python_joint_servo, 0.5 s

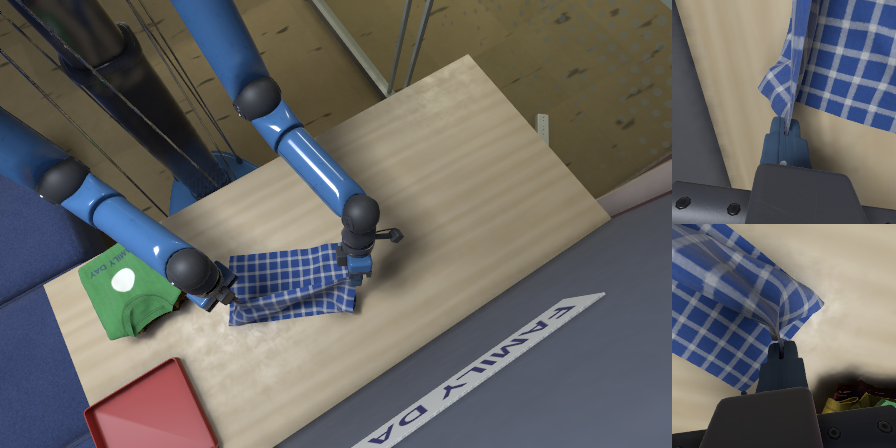R joints -24 12 84 -4 -90 2, 503 -44 96, 13 -2 -99, 37 -93 7, 2. L joints 9 20 71 18 -72 -127, 634 233 108, 37 -24 -90, -82 38 -43, 2. Torso joints 801. Base. Camera 721 128 993, -25 15 -96, 54 84 0
right.servo_j([-0.421, 0.212, 1.471, -0.075, -1.575, 0.031])
right.gripper.move(0.002)
left.servo_j([0.150, 0.352, 1.244, 0.315, -1.264, -2.216])
left.gripper.move(0.002)
torso.move(0.801)
base.move(0.000, 0.000, 0.000)

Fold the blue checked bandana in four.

right.servo_j([-0.471, 0.167, 1.497, -0.072, -1.575, 0.087])
right.gripper.move(0.000)
left.servo_j([0.212, 0.247, 1.323, 0.379, -1.225, -2.310])
left.gripper.move(0.000)
